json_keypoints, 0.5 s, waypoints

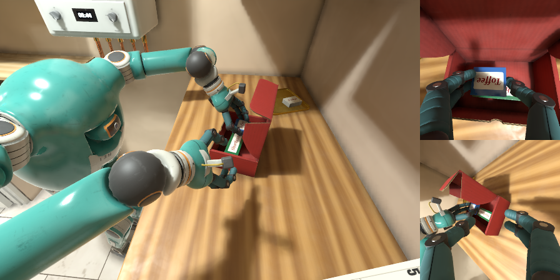R 588 -104 158, 37 78 -51, 36 -62 -70, 51, tips 0 -35 145, 12 34 146, -12 33 146. L 597 116 92, 59 6 -81, -3 -99 -10, 52, tips 0 35 145, 12 -32 146, -12 -37 147. Base. Camera 637 -420 492, -20 72 -66, 96 27 1
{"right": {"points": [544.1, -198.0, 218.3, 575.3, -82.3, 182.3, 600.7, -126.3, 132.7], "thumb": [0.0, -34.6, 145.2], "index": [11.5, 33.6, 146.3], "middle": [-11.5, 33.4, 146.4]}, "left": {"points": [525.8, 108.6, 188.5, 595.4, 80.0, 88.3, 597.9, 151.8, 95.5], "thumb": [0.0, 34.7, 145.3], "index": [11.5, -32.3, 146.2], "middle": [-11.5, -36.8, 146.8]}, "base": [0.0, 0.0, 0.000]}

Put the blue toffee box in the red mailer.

{"right": {"points": [544.3, -197.8, 218.0, 575.5, -81.9, 182.3, 601.1, -126.2, 132.4], "thumb": [0.0, -34.9, 145.3], "index": [11.5, 33.6, 146.6], "middle": [-11.5, 33.7, 146.5]}, "left": {"points": [575.0, 107.8, 131.1, 637.5, 86.6, 27.0, 639.8, 143.0, 32.3], "thumb": [0.0, 23.6, 143.2], "index": [11.5, -27.2, 145.3], "middle": [-11.5, -23.7, 144.8]}, "base": [0.0, 0.2, 0.000]}
